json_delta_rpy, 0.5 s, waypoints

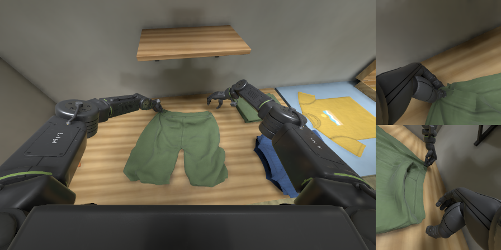R 667 -156 75, 5 14 -99, 44 89 15, 46, tips 13 10 104, 17 69 105, 3 69 105, -10 69 102, -23 71 92. L 671 173 25, -5 -39 -92, -99 -13 11, 0, tips 14 -32 105, 18 -42 106, 2 -41 105, -10 -38 102, -23 -40 91. Base. Head 0 55. Camera 128 0 642, 57 0 -82, 0 -100 0

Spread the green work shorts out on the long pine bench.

{"right": {"position": {"x": -8.0, "y": -2.9, "z": 1.2}, "rotation": {"roll": 0.8, "pitch": -1.9, "yaw": 8.7}, "thumb": {"thumb_x": 0.2, "thumb_y": -0.5, "thumb_z": 0.0}, "index": {"index_x": -0.1, "index_y": -0.3, "index_z": -0.3}, "middle": {"middle_x": 0.0, "middle_y": -0.5, "middle_z": -0.2}, "ring": {"ring_x": -0.8, "ring_y": -0.5, "ring_z": 0.8}, "little": {"little_x": 0.0, "little_y": -0.5, "little_z": -0.1}}, "left": {"position": {"x": 0.1, "y": 0.3, "z": -0.1}, "thumb": {"thumb_x": 2.8, "thumb_y": -28.2, "thumb_z": -13.8}, "index": {"index_x": -2.5, "index_y": 17.9, "index_z": -8.4}, "middle": {"middle_x": 1.7, "middle_y": 7.0, "middle_z": -4.2}, "ring": {"ring_x": -0.5, "ring_y": -0.3, "ring_z": 0.1}}, "base": {"forward": 0.1, "left": 0.0, "turn_left": 0.0}}
